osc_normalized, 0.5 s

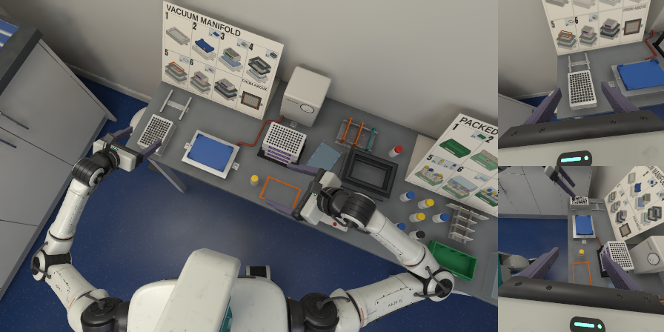R 386 -182 236, 39 56 -73, 82 -57 0, 110. L 584 256 112, 64 -31 -70, -43 -90 1, 100. Base. Camera 187 -85 1136, 27 -1 -96, -2 -100 0

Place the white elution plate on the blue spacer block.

[-0.237, -0.309, 0.229, 0.011, -0.016, -0.067, -0.71, 0.026, 0.003, -0.123, 0.012, 0.019, 0.023, -0.56, 0.000, 0.000, 0.000]
